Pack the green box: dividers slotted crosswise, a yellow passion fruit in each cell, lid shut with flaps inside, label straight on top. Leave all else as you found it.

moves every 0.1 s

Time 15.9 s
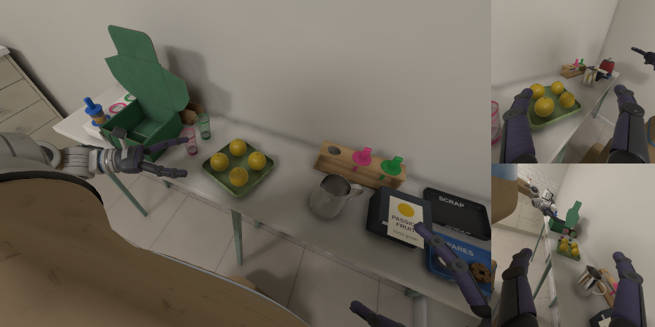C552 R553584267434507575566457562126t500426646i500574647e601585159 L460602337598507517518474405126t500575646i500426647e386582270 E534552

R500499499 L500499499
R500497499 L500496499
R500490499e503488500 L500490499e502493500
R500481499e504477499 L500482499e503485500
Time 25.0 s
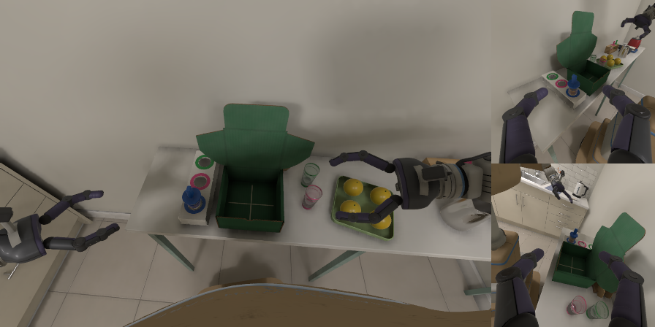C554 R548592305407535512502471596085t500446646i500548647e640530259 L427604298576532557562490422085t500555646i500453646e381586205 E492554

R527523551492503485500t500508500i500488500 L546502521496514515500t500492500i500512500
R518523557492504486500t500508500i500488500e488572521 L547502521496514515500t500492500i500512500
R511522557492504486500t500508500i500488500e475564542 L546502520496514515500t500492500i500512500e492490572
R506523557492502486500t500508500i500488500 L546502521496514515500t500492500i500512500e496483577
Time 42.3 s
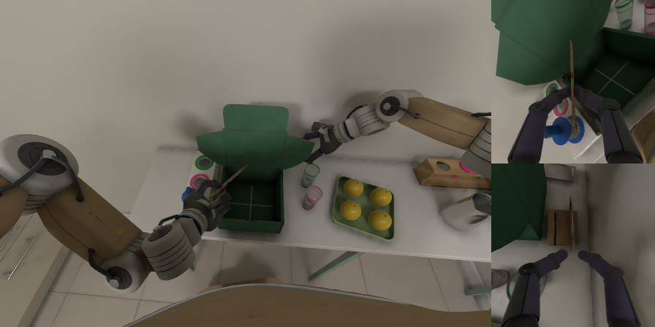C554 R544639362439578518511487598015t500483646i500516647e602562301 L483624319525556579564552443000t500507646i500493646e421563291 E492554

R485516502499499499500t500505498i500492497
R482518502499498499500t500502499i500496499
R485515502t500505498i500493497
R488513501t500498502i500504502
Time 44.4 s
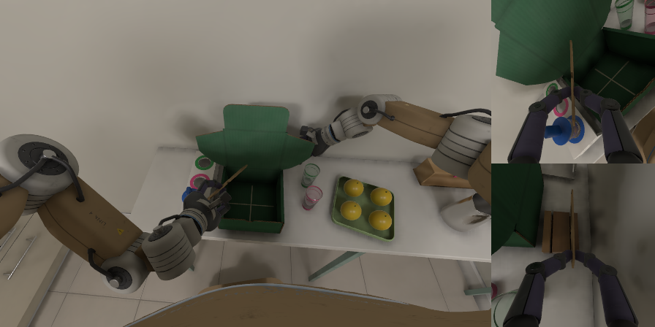C554 R539644364440578516510487599000t500493645i500507646e595564304 L483624319525556579564552443000t500507646i500493646e422563291 E492554

R534467496e529479495
R540468494e528479493
R546470494
R551473494
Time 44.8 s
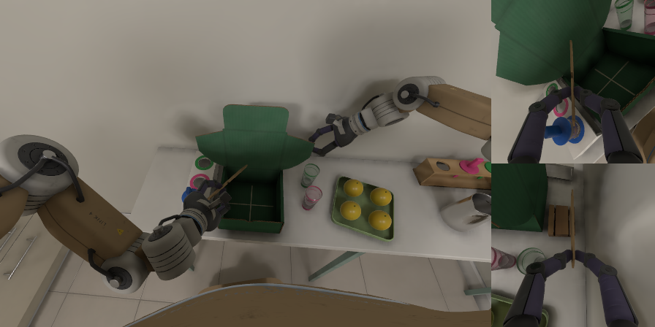C554 R555632363440578516510487599000t500493646i500507646e607556300 L483624319525556579564552443000t500507646i500493646e421564291 E492554

R556476493
R557477493
R551478485501501502500
R539481470502505504500
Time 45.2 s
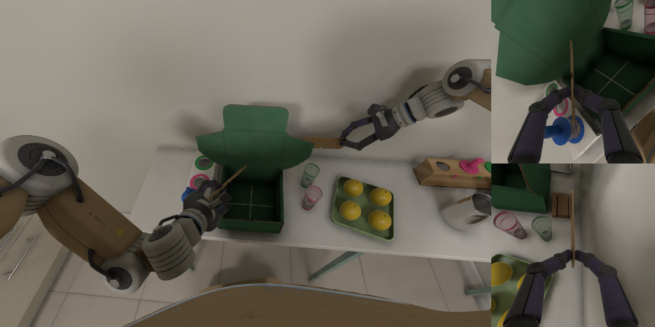C554 R578623360439577517511487599000t500493646i500507646e617549295 L483624319525556579564552443000t500507646i500493646e421564291 E492554

R524487453504508505500
R508491443505510506500
R495493439506511507500
R485494437507512509500
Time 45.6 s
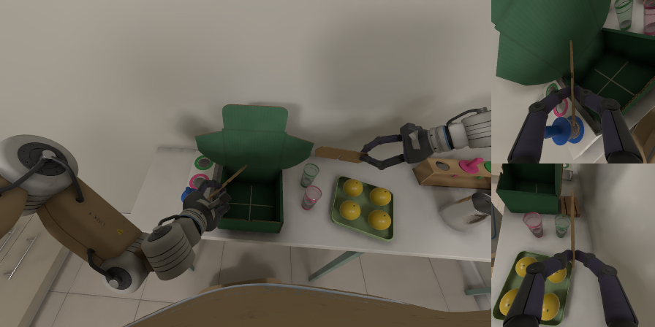C554 R583619340437572530525482595000t500493646i500507646e636545267 L482624320525556579564552443000t500507646i500493646e420563291 E492554

R475494438508513511500
R461492449508515512500
R448491461508516512500
R440492476507515511500
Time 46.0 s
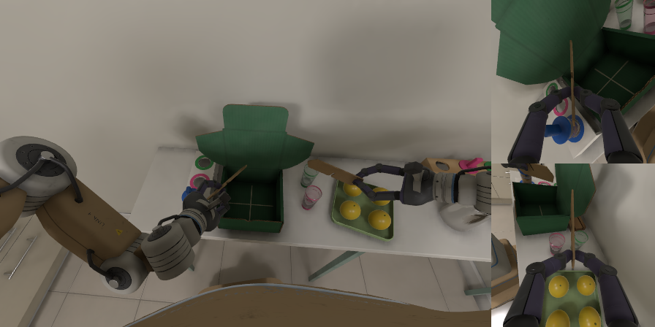C554 R569616320436558550546476586000t500493646i500507646e640535254 L482624320525556579564552443000t500507646i500493646e420564291 E492554

R436493484507514511500
R435493487507513510500
R436492487507513509500e475579517
R433492486507513509500
